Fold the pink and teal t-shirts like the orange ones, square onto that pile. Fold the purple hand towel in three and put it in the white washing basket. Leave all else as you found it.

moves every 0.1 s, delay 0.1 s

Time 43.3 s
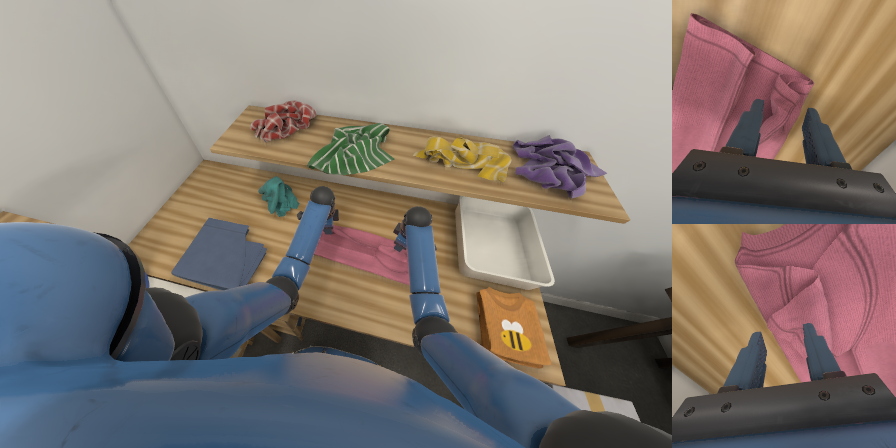C555 R563693361505598519444518419044e556643271 L492694382505598518503482598046e463643296

R502506506493488500500 L501507506494515503500
R501506505493488500500 L501507505494515503500
R501506504494488500500 L501507503495514503500
R501507502495493500500 L501507501496508503500
R500508500496498501500 L500508500497502502500
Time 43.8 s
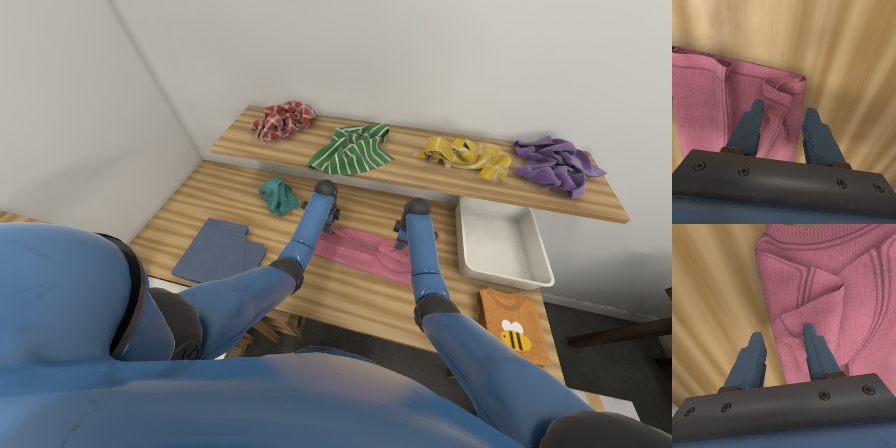C555 R564697365502600506464506407044e557637281 L492698384502600505532494595046e466637305

R500510500497500501500 L500509500497500501500
R500510501498500501500 L500509500497500500500
R500506500 L500506500498500500500
R500501500499500500500
hold
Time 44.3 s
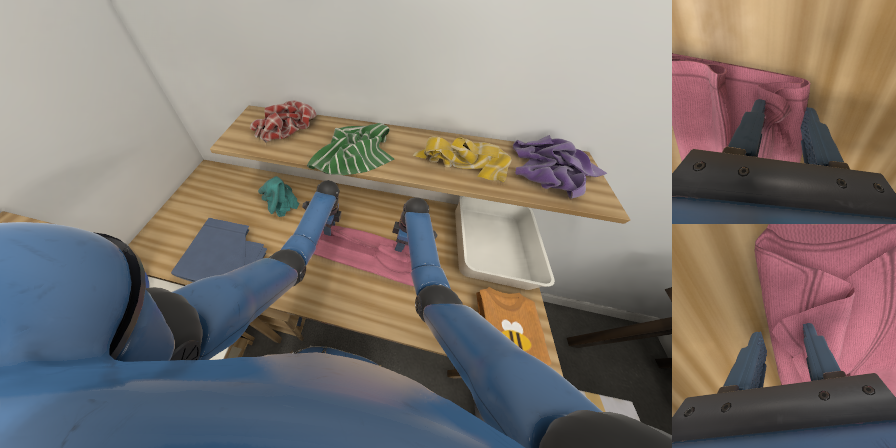C555 R564702365500600501466501406044e558634285 L493702385500600500534500594043e467634310

hold
hold
hold
R499500498500500500488 L499500497500500500489
R499500496500500500478 L498499495500500500479
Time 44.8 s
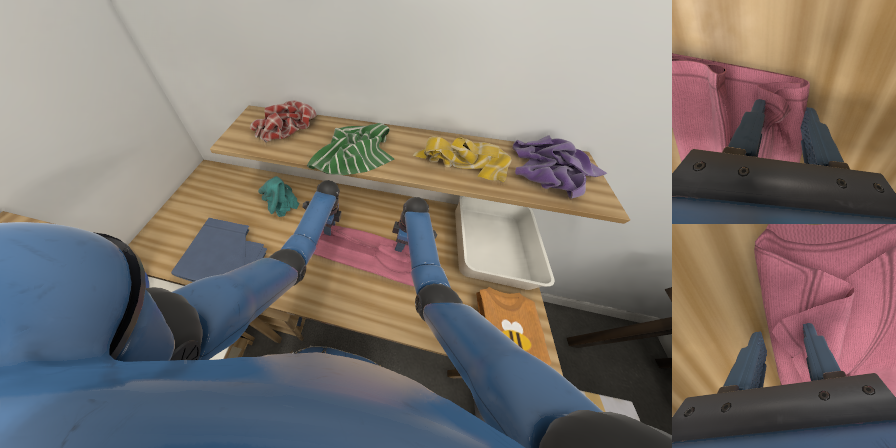C555 R564702365500600500466500406044e558634286 L493702385500600500534500594043e467634310

R498500495 L498498495
R498499495501500500471 L498499495500500500468
R498499495 L499500495
R498500495500500500494 L499500495500500500474
R498500496499500500494 L499499496
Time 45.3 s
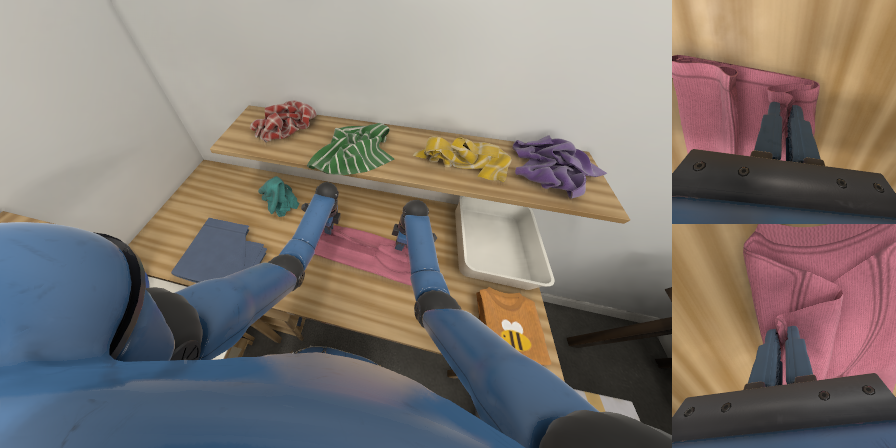C555 R563702362500600501466501406005e557636283 L492702382500600500534500594005e466636307

R499500496 L498500496
R499500497
hold
hold
hold
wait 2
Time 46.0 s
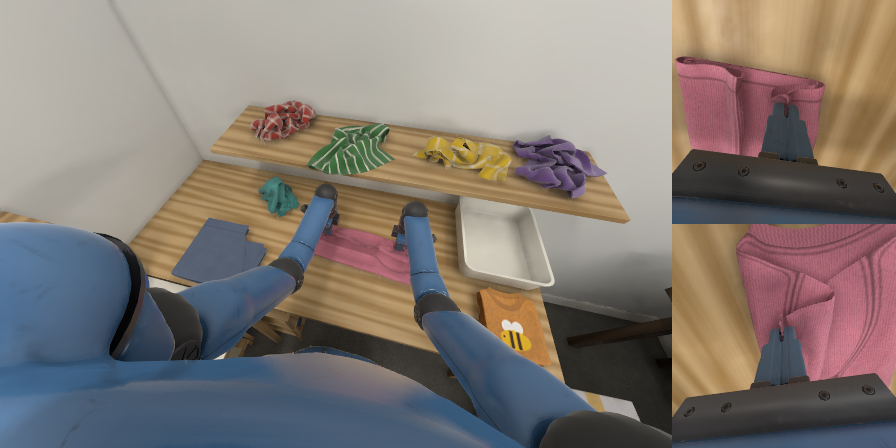C555 R562702361500600500466500406004e557637281 L491702381500600500534500594003e465637305

R500494498502500499500 L500493501504500499500
R499488496504500499500 L501487503508500497500
R498486495505500499500 L501486505510500496500
R498486494505500499500 L501487506510500497500
R498488494504500498500 L502489507510500497500
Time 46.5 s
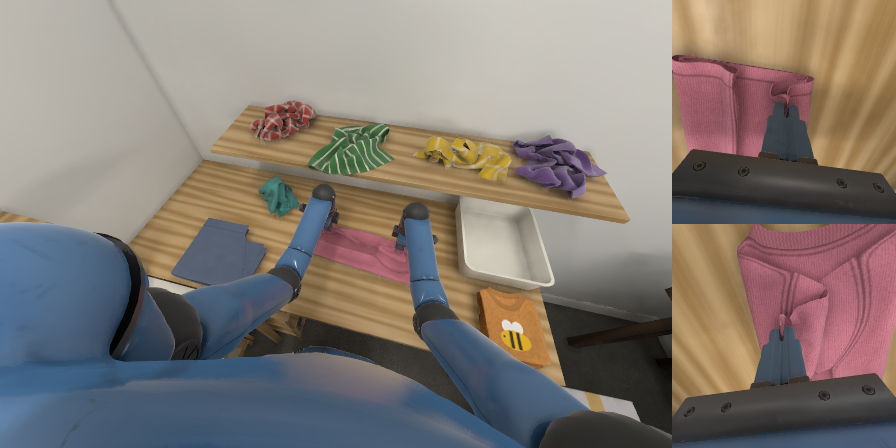C555 R562696359502600507466507406004e556641275 L492696383505599513534486593003e463641299

R499490494504500498500 L503490509510500496500
R498491493504500499500 L503492512510500496500
R497490491504500499500 L504492515510500497500
R497491490504500498500 L504493517510500497500
R496492489504500498500 L505494518510500497500
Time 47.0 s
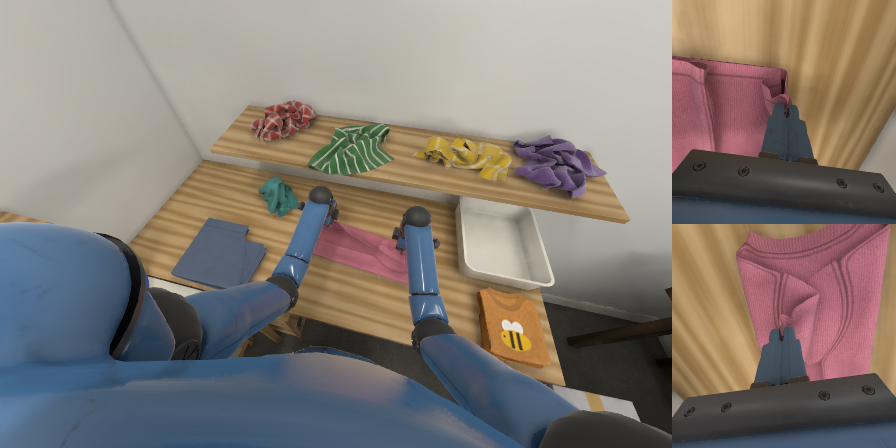C555 R561691355505599514467515407004e555644269 L493692389511595530532468589003e462643296

R496494488504500499500 L504495515509499497500
R496497487504500499500 L503497510508500497500
R495501486505500498500 L500500501
R494505484505500498500 L497504493500500500500
R494508482505500498500 L495507488498499501500
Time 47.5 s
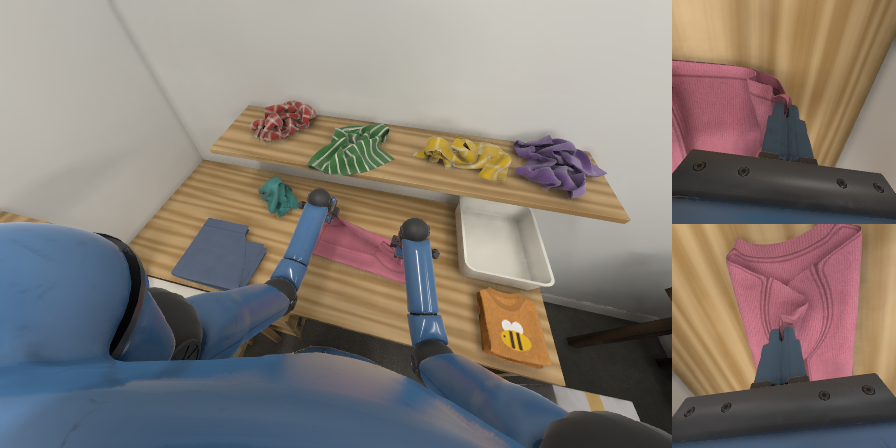C555 R558690347508597523467525409003e553650255 L494692393515590541531457585003e461645293

R494510483505500498500 L494509485497500501500
R495512486504500499500 L495511485496500501500
R496513489504500499500 L495513486495500501500
R497514491504500499500 L496514487495500502500
R498514493503500499500 L496514488496500502500
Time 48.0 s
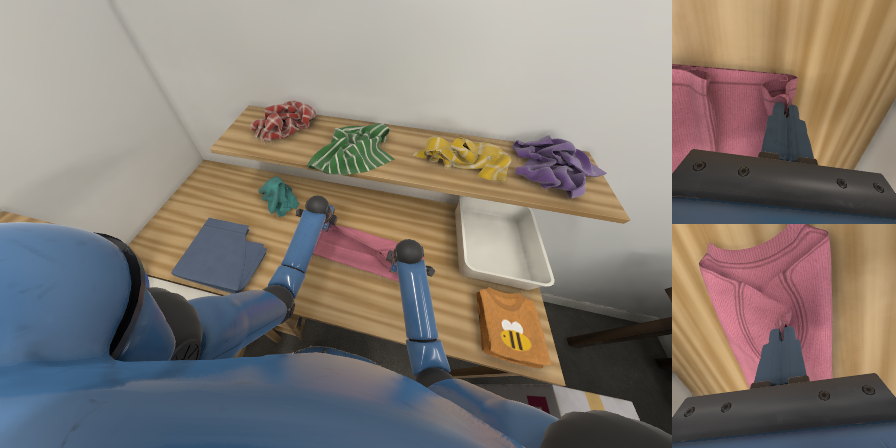C555 R555697340511594531468533411003e553652242 L491698386512593534531464588003e460646290

R499509497 L498509493
L499503497
hold
hold
L500500501
hold
